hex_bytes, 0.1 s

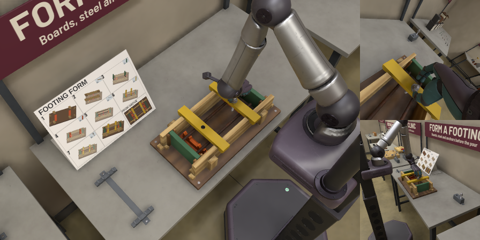R 202 1186 838, 1 100 3, 55 -3 83, 34, tips 15 22 124, 24 71 125, 6 71 126, -10 40 65, -21 40 59. Base. Camera 2154, -1 85 52, 100 1 0

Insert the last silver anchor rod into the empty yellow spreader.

8378F37AF803807780A4E800800800800800800800800800800800800800800800800800800
